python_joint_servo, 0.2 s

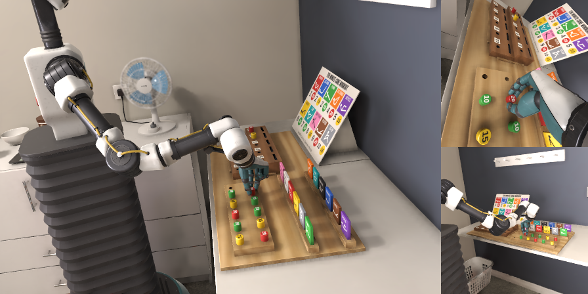R joints 23 43 77 70 -81 -54, 486 -450 955, 0 0 -100, 71 71 0, 17, tips 15 28 125, 23 59 126, 6 60 125, -10 40 66, -21 39 59. Torso joints 457. Base. Camera 122 -1472 1574, 24 89 -39, 94 -31 -12
arm.servo_j([0.398, 0.754, 1.335, 1.220, -1.407, -0.937])
arm.gripper.move(0.017)
arm.move_thumb(0.015, 0.028, 0.125)
arm.move_index(0.023, 0.059, 0.126)
arm.move_middle(0.006, 0.060, 0.125)
arm.move_ring(-0.010, 0.040, 0.066)
arm.move_little(-0.021, 0.039, 0.059)
torso.move(0.457)
base.move(0.000, 0.000, 0.000)

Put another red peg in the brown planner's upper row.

arm.servo_j([0.400, 0.777, 1.373, 1.237, -1.426, -0.902])
arm.gripper.move(0.001)
arm.move_thumb(0.015, 0.036, 0.123)
arm.move_index(0.023, 0.059, 0.125)
arm.move_middle(0.006, 0.057, 0.125)
arm.move_ring(-0.010, 0.041, 0.065)
